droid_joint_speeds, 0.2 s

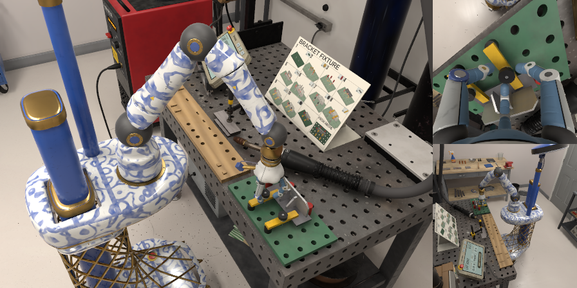R joints 18 31 -24 115 20 38 -82, 384 -255 68, 0 1 -100, 90 44 0, 43, tips 0 -29 147, 26 15 146, -26 15 146. Torso joints 570. Base. Camera -161 -922 1031, 36 66 -66, 88 -47 0

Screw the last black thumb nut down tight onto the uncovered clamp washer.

[0.40, -0.08, 0.51, 0.00, -0.45, -0.07, -1.75, 0.69, 0.000, 0.000, 0.000, 0.000, 0.000, 0.000, 0.000, 0.000, 0.000, 0.001, 0.000, 0.000, 0.00]
